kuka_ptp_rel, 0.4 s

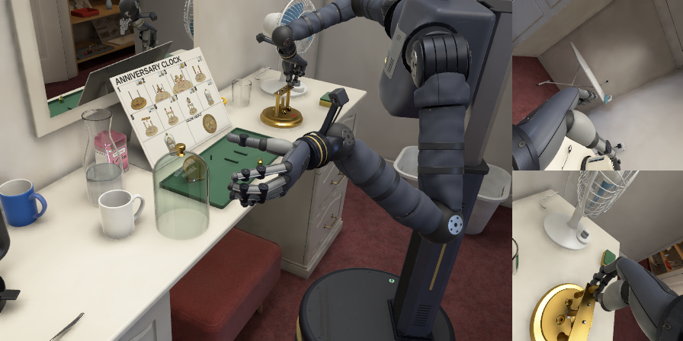R joints 66 78 -88 107 60 -104 151, 374 -509 135, 0 0 -100, -49 -87 0, 2, tips 8 40 122, 24 59 125, 5 55 123, -10 41 57, -22 41 52. L joints -10 25 33 130 -20 -53 138, 448 562 390, 97 20 12, 19 -98 10, 96, tips 15 12 123, 21 -106 124, 4 -106 125, -13 -107 122, -28 -104 102. Torso joints 735. Camera 373 1229 762, 5 -86 -51, -99 -9 5

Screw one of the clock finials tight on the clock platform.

R: PTP_REL {A1 -0.22, A2 -0.15, A3 -0.03, A4 0.05, A5 0.21, A6 -0.06, A7 0.22}
R: GRIP(0.0)
R: SET_thumb({thumb_x 5.4, thumb_y 0.0, thumb_z -0.1})
R: SET_index({index_x -0.5, index_y -5.5, index_z -2.2})
R: SET_middle({middle_x 0.7, middle_y 3.1, middle_z 2.0})
R: SET_ring({ring_x -1.0, ring_y 2.6, ring_z -2.1})
R: SET_little({little_x -0.6, little_y 1.7, little_z -1.3})
L: PTP_REL {A1 0.10, A2 0.01, A3 -0.11, A4 -0.03, A5 -0.08, A6 -0.05, A7 -0.03}
